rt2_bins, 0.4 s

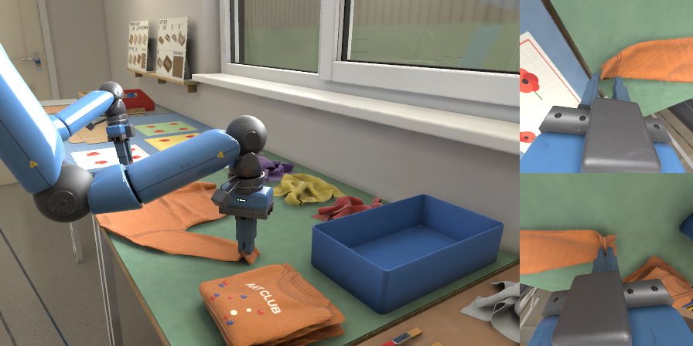R 513 -334 812, -1 0 -100, 64 -77 0, 4. L 476 386 811, 7 -17 -98, -58 -81 10, 28. Base. Camera 140 -965 1209, 51 80 -32, 84 -54 0

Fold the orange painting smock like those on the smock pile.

0 128 128 128 128 128 128 251 132 128 145 130 118 138 178 128 128 128
